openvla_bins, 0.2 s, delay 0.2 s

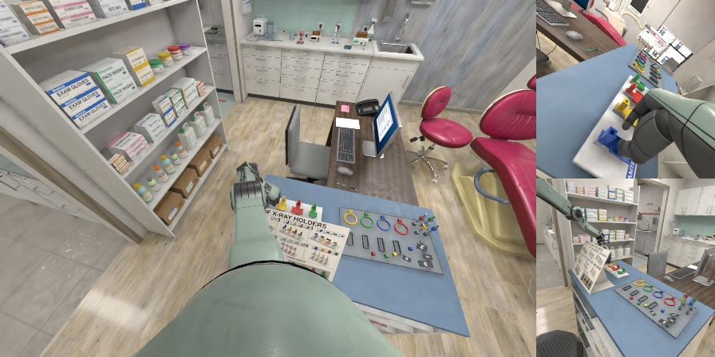R 15 123 1062, -1 64 77, 96 22 -16, 9, tips 15 38 147, 20 79 150, 8 53 90, -13 48 79. Base. Camera 943, 0 -64 -77

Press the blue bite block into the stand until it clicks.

129 128 124 126 132 126 46 130 127 128 128 128 128 128 128 128 128 128 128 128 128 128
